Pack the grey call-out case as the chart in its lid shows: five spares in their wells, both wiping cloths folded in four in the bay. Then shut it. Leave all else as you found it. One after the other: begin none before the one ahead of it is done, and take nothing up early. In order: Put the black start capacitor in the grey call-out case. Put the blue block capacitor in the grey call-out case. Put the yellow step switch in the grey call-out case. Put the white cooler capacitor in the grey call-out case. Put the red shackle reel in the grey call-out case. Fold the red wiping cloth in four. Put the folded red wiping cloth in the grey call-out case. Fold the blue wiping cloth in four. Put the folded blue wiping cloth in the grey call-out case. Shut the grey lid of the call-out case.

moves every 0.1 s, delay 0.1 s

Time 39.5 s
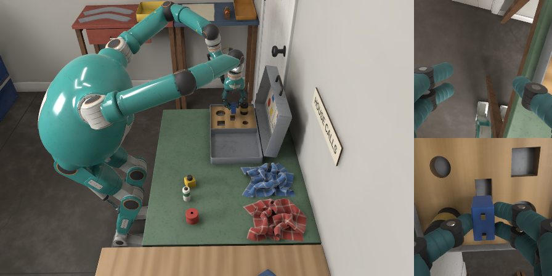C541 R523732572499600500400499499017t500483645i512517646m488517646e474665516 L511718618520598503518500402060t500539645i512462647m488462647e449660671

hold
R499505496502501501500
R498511492503501501500
R499513493502500501500
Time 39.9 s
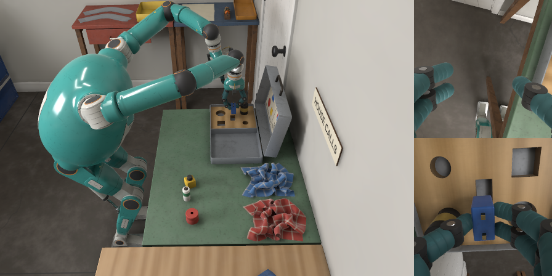C541 R523732571499600501400499500017t500483645i512517646m488517646e474665515 L511718618520598503518500402060t500539645i512462647m488462647e449660671

R500511497
R500506500
hold
hold
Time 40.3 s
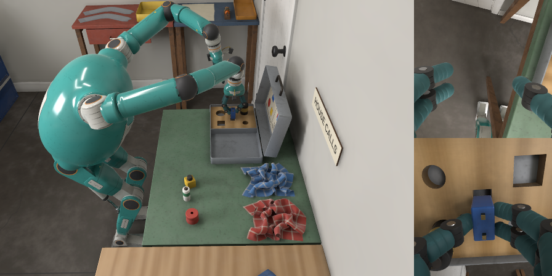C541 R523737569498600503400498500017t500483645i512517646m488517646e475667512 L511718618520598503518500402060t500539645i512462647m488462647e449660671

hold
R500501498
R500502496499500501500
R500503497
R500503499
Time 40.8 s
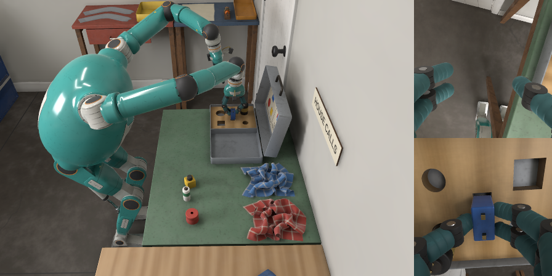C541 R523737568497600502400497500017t500483645i512517646m488517646e475667512 L511718618520598503518500402060t500539645i512462647m488462647e449660671

R500503500
R500503500
R500503500
R500503500
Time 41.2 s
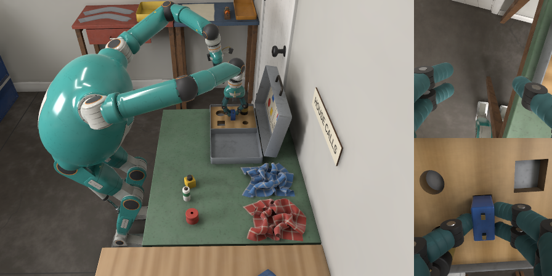C541 R523739568497600502400497500017t500483645i512517646m488517646e475668512 L511718618520598503518500402060t500539645i512462647m488462647e449660671

R500505500
R500507500
R500508500
R500508500
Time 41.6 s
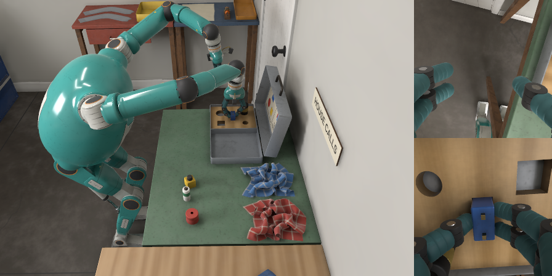C541 R523741568497600502400497500017t500483645i512517646m488517646e476669512 L511718618520598503518500402060t500539645i512462647m488462647e449660671

R500505500
R500502500
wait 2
Rt500506498i500495498m500495498
Rt500499500i500499500m500499500
Rt500498500i500502500m500502500
Rt500498500i500503500m500503500
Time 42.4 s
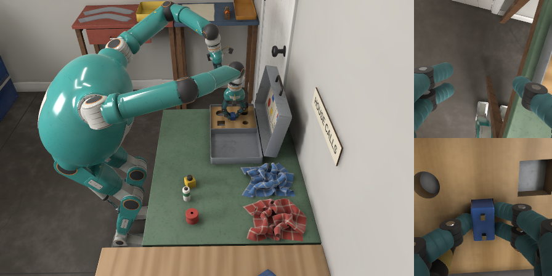C541 R523743568497600502400497500019t500482645i512518646m488518647e476670512 L511718618520598503518500402060t500539645i512462647m488462647e449660671

Rt500497500i500504500m500504500
hold
hold
Rt500499500
Rt500499500
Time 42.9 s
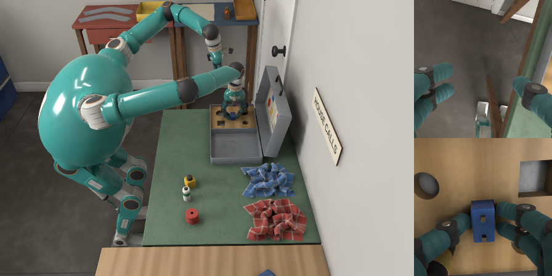C541 R523743568497600502400497500027t500478645i512522646m488522647e476670512 L511718618520598503518500402060t500539645i512462647m488462647e449660671

Rt500499500
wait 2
R499484498t500491500i500508500m500508500
R497469494500499500500t500486500i500514500m500514500
R490472479500497500500
R483485463500495500500e494477455
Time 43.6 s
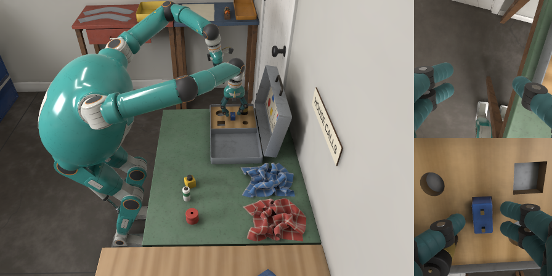C541 R522735566498600502400498498046t500468645i512531647m488531647e475664506 L511718618520598503518500402060t500539645i512462647m488462647e449660671

R480494453500494500500t500497500
R478498450500493500500
R478500450500493500500
R478501451499493501500
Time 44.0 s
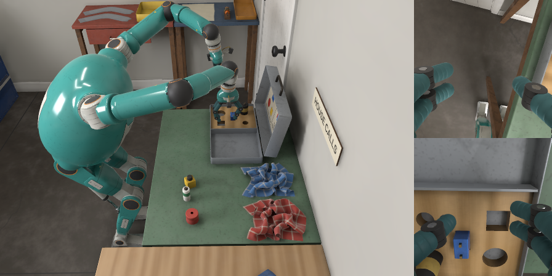C541 R514732548499600502400499490055t500463645i512535646m488535647e471658488 L511718618520598503518500402060t500539645i512462647m488462647e449660671

R478501450499493501500
R477501450500494500500e476495453
R477501450500494500500
R477500450499493501500
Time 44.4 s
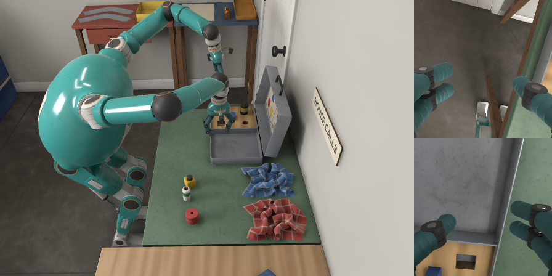C541 R503732524499600502402500479055t500463645i512536646m488536647e459656461 L511718618520598503518500402060t500539645i512462647m488462647e449660671

R478500450499493501500
R478501450500493500500
R478501451500494500500
R477501450499494500500
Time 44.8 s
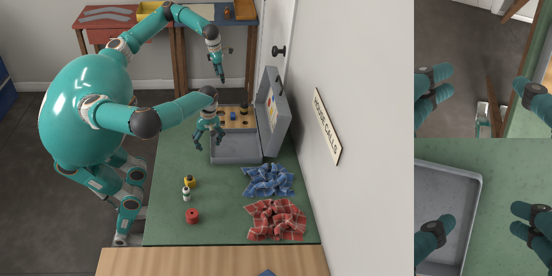C541 R494732505499600501405500470055t500463645i512536646m488536647e448658447 L511718618520598503518500402060t500539645i512462647m488462647e449660671

R478501450499493500500
R478500451500493500500
R478500451500494500500
R479501454499494500500
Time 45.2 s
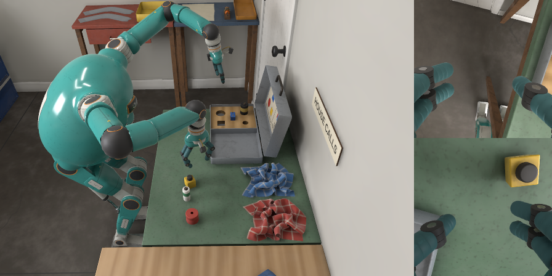C541 R483732481500600501409501460055t500463645i512536646m488536647e424664430 L511718618520598503518500402060t500539645i512462647m488462647e449660671

R487501472
R496500491500499501500
hold
hold
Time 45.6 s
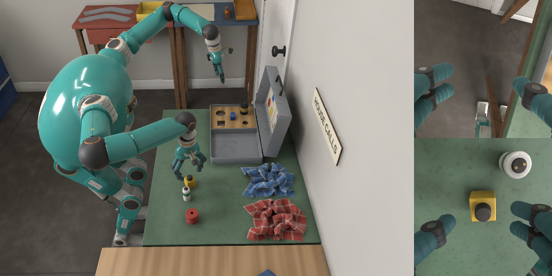C541 R478732471500600501410500456055t500463645i512536646m488536647e417666428 L511718618520598503518500402060t500539645i512462647m488462647e449660671

R500512502499500500500
R499523503498501500500
R499525503499501500500
R500521502
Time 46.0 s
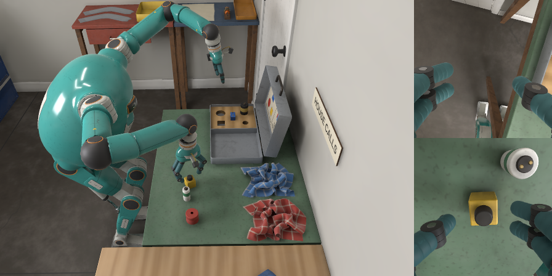C541 R477739472500600499410499456055t500463645i512536646m488536647e419666428 L511718618520598503518500402060t500539645i512462647m488462647e449660671

R500512500
hold
hold
hold
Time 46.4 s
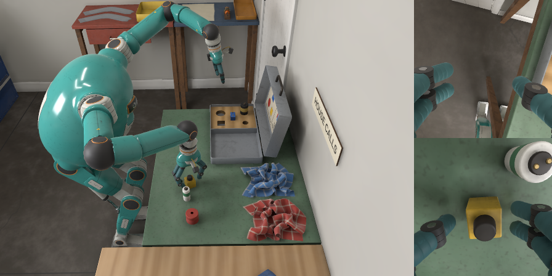C541 R477743472500600499410500456055t500463645i512536646m488536647e420667428 L511718618520598503518500402060t500539645i512462647m488462647e449660671

Rt500505500i500495500m500495500
hold
Rt500505500i500495500m500495500
Rt500505500i500495500m500495500
Rt500505500i500495500m500495500
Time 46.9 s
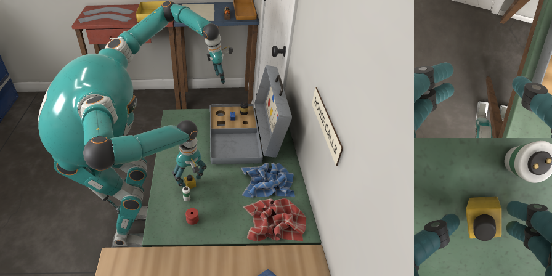C541 R477743472500600499410500456047t500468645i512531647m488531647e420667428 L511718618520598503518500402060t500539645i512462647m488462647e449660671

Rt500505500i500495500m500495500
Rt500505500i500495500m500495500
Rt500505500i500495500m500495500
Rt500505500i500495500m500495500
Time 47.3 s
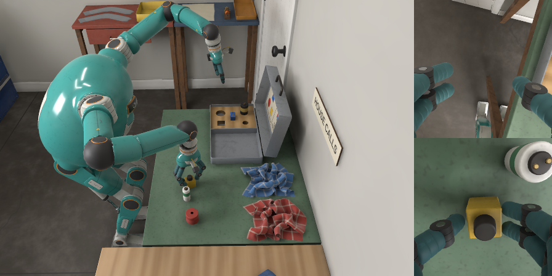C541 R477743472500600499410500456034t500474645i512525647m488525647e420667428 L511718618520598503518500402060t500539645i512462647m488462647e449660671

Rt500501500i500495500m500495500
Rt500504499i500497499m500496499
Rt500510497i500494498m500493498
Rt500515495i500491497m500491497
Rt500514495
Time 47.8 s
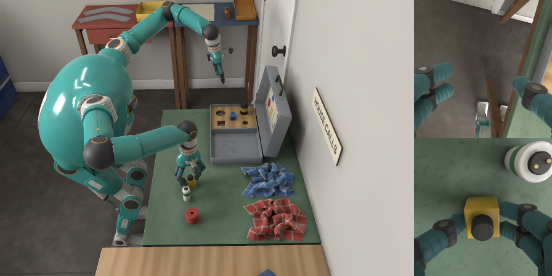C541 R477743472500600499410500456030t500476646i512523647m488523647e420667428 L511718618520598503518500402060t500539645i512462647m488462647e449660671

R500493500t500514495i500490497m500489496
R500481500
R502475507500497500500m500489497
R506476519500493500500e513491507
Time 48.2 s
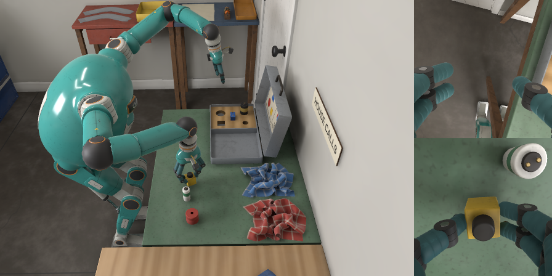C541 R478738472500600499410500456029t500477645i512523646m488523647e419666428 L511718618520598503518500402060t500539645i512462647m488462647e449660671

R511484533500488500500e526487513
R515492543500484500500e537486520
R516498548499482500500e542487525
R516500549500482500500e542489529
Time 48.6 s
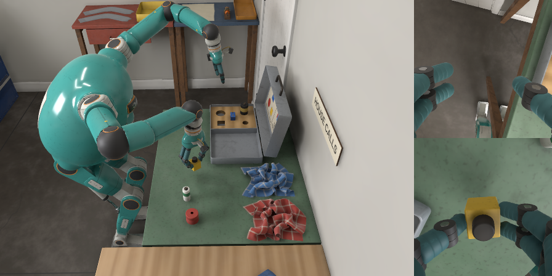C541 R483732487500600499421500439029t500477645i512523646m488523647e429661433 L511718618520598503518500402060t500539645i512462647m488462647e449660671

R516500549500482500500e540492531
R516500549500482500500e538492534
R517499550501482500500e535493536
R517499549501482500500e532495538
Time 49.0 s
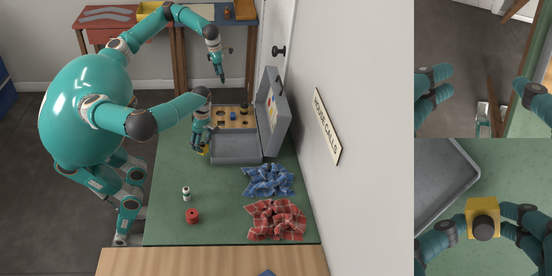C541 R491732512500600499443499418029t500477645i512523646m488523647e451656451 L511718618520598503518500402060t500539645i512462647m488462647e449659671

R516500549500482500500
R516499549500482499500
R516499549501482499500
R516500549501482500500
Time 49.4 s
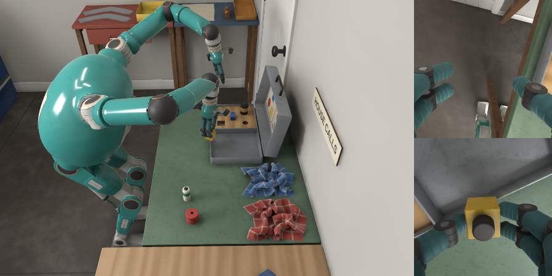C541 R498732531500600499465499406029t500477645i512523646m488523647e462656465 L511718618520598503518500402060t500539645i512462647m488462647e449660671

R516500549500481500500e520504546
R517500550500481500500e517505548
R515502544501484499500e513507542
R510509532501488499500
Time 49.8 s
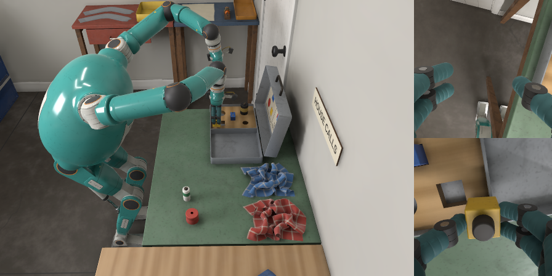C541 R506733554500600500494500400029t500477645i512523646m488523647e472660489 L511718618520598503518500402060t500539645i512462647m488462647e449660671

R506509518500493499500
R503505508
hold
hold
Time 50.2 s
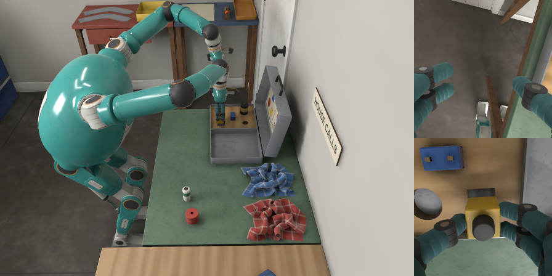C541 R508735559500600499501499400029t500477645i512523646m488523647e474662494 L511718618520598503518500402060t500539645i512462647m488462647e449660671

hold
R503502500500500499500
R505504500500500498500
R504505500
R501504500
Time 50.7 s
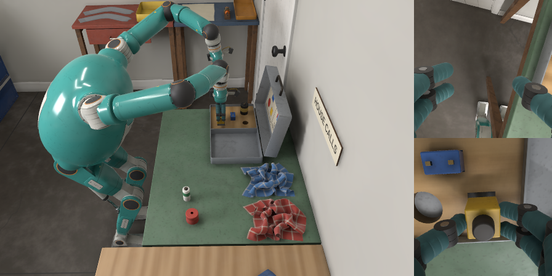C541 R509736559502600500501500400029t500477645i512523646m488523647e474662495 L511718618520598503518500402060t500539645i512462647m488462647e449660671

R500503500
R500502500
R500503500
R500504500
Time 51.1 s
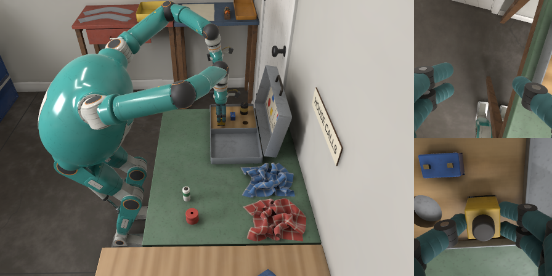C541 R509737559502600500501500400029t500477645i512523646m488523647e474663495 L511718618520598503518500402060t500539645i512462647m488462647e449660671

R500506500
R500507500
R500508500
R500507500
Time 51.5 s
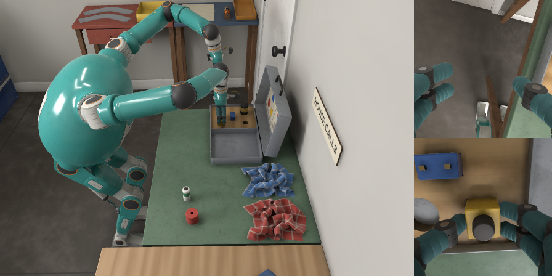C541 R509740559502600499501499400029t500477645i512523646m488523647e475664495 L511718618520598503518500402060t500539645i512462647m488462647e449660671

R500505500
hold
hold
hold
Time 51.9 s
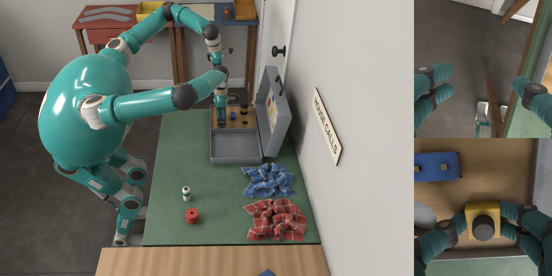C541 R509742559502600500501500400029t500477645i512523646m488523647e475665495 L511718618520598503518500402060t500539645i512462647m488462647e449660671

Rt500507498i500495498m500494498
Rt500501500i500499500m500499500
Rt500498500i500501500m500502500
Rt500497500i500503500m500503500
Rt500497500i500504500m500504500
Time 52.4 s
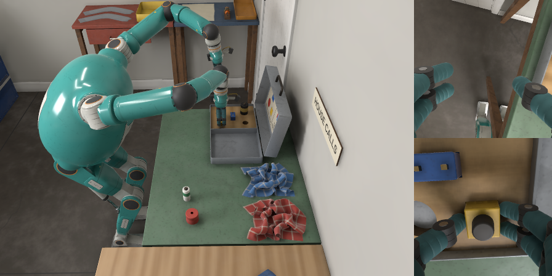C541 R509742559502600500501500400033t500475646i512524647m488524647e475665495 L511718618520598503518500402060t500539645i512462647m488462647e449660671

hold
Rt500498500
hold
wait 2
R500484499t500495500i500505500m500504500
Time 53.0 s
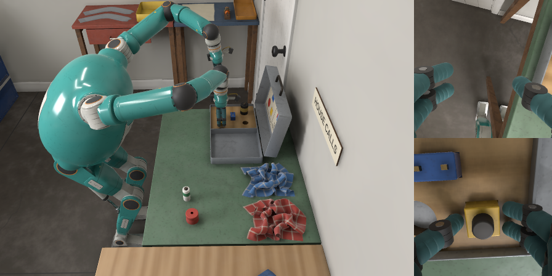C541 R509742559502600500501500400039t500472646i512527647m488528647e475665495 L511718618520598503518500402060t500539645i512462647m488462647e449660671

R498469497
R494469485500500499500
R490478471
R487488459500500499500e486486460
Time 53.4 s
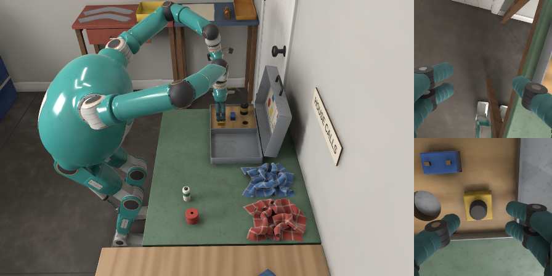C541 R508732556503600499501499400047t500467645i512532647m488531647e473660491 L511718618520598503518500402060t500539645i512462647m488462647e449660671

R485496453500500498500
R484500451500500498500
R484501451500500499500
R484500450499500499500
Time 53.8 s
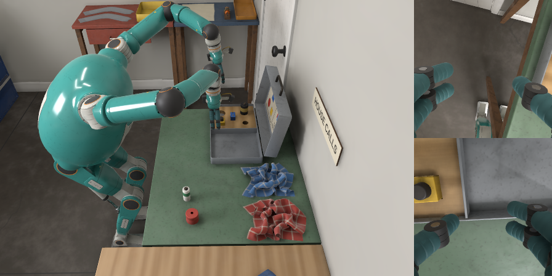C541 R501729534507600500501500400048t500467645i512532647m488531647e463656466 L511718618520598503518500402060t500539645i512462647m488462647e449660671

R484500451499500499500e471500456
R484500451500500498500e468502458
R484500451e465504460
R484501450500500499500e462506462
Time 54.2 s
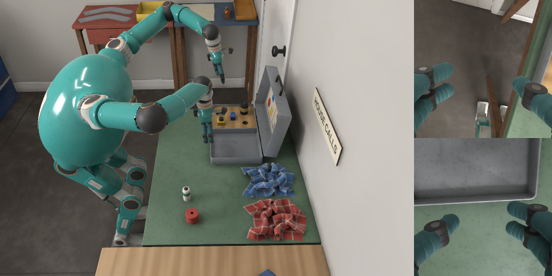C541 R494729516509600500501500400048t500467645i512532647m488531647e452657452 L511718618520598503518500402060t500539645i512462647m488462647e449660671

R484501451500500498500e460509465
R484500451e457510467
R484500451500499499500e455511471
R484500452500499498500
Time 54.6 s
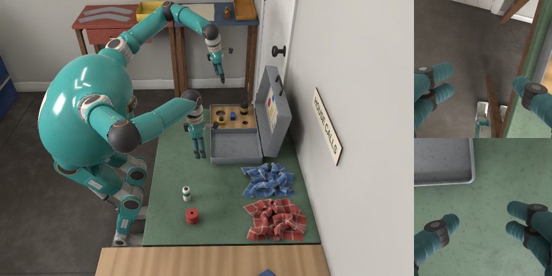C541 R487729494512599500501500400048t500467645i512532647m488531647e434660436 L511718618520598503518500402060t500539645i512462647m488462647e449660671

R484500452
R484500451500500499500
R484500451500501498500
R484500451
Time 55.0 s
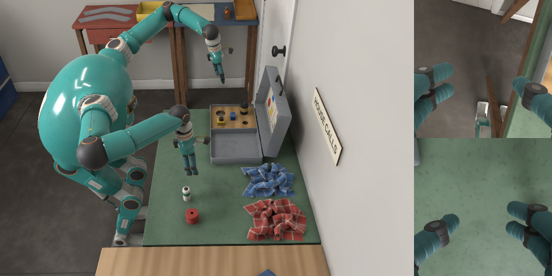C541 R479729470515599500501500400048t500467645i512532647m488531647e407668425 L511718618520598503518500402060t500539645i512462647m488462647e449660671

R485500455500500498500
R491501473
R497501491
hold
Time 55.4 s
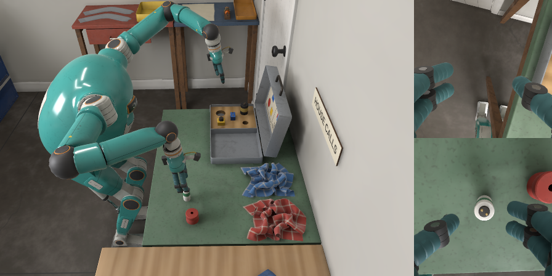C541 R474729455518598500501500400048t500467645i512532647m488531647e395671424 L511718618520598503518500402060t500539645i512462647m488462647e449660671

hold
R501511501
R502522502e506502500
R502523502
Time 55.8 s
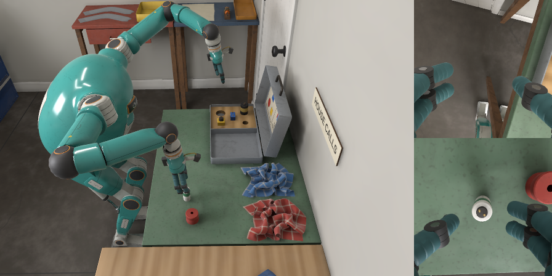C541 R474732455517598500501500400048t500467645i512532647m488531647e396671424 L511718618520598503518500402060t500539645i512462647m488462647e449660671

R502518501500500500500
R500511500
hold
hold
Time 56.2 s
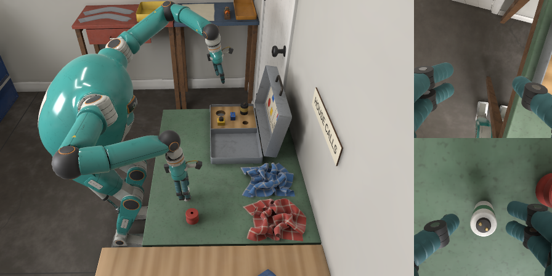C541 R475738455517599500501500400048t500467645i512532647m488531647e398671424 L511718618520598503518500402060t500539645i512462647m488462647e449660671

hold
Rt500505500i500495500m500494500
hold
Rt500505500i500495500m500494500
Rt500505500i500495500m500494500
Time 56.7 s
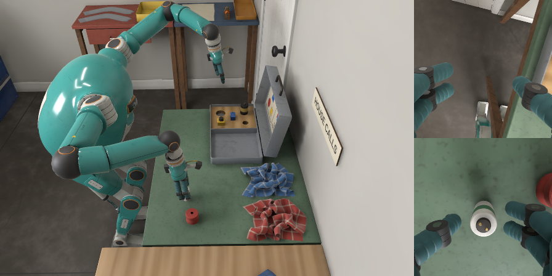C541 R475738455517599500501500400041t500470646i512529647m488528647e397671424 L511718618520598503518500402060t500539645i512462647m488462647e449659671

Rt500505500i500495500m500494500
Rt500505500i500495500m500494500
Rt500505500i500495500m500494500
Rt500505500i500495500m500494500
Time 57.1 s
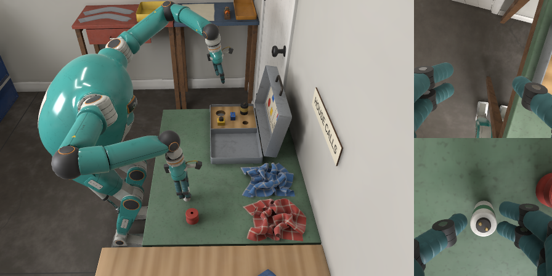C541 R475738455517599500501500400029t500476645i512524647m488521647e397671424 L511718618520598503518500402060t500539645i512462647m488462647e449659671

Rt500505500i500495500m500494500
Rt500505500i500495500m500494500
Rt500499500i500495500m500499499
Rt500499500i500495500
